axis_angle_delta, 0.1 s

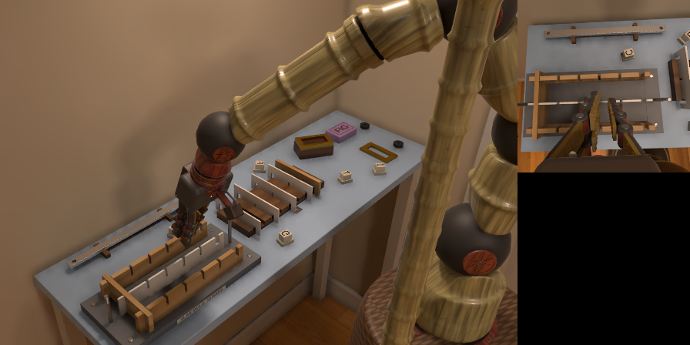R 353 417 136, 34 14 -93, 36 -93 -1, 13. Camera -440 662 834, 74 -37 -56, -44 -90 2

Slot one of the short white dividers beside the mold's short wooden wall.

position: 2.6 -4.9 0.1; rotation: -0.74 -0.57 -0.36 0.5
